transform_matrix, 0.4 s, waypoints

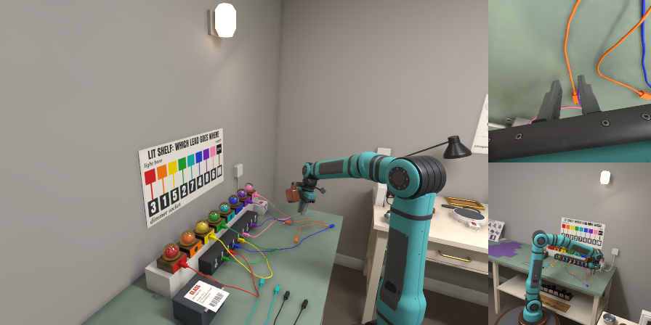R 571 -252 57, 10 18 -98, -88 48 0, 25. Camera 6 828 681, 64 -71 -29, -74 -67 1
matrix: -0.473 -0.876 0.099 0.571 -0.856 0.483 0.182 -0.252 -0.207 0.001 -0.978 0.057; gripper: 0.025

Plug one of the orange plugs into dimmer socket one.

matrix: -0.473 -0.875 0.099 0.572 -0.856 0.483 0.182 -0.250 -0.207 0.001 -0.978 0.028; gripper: 0.013
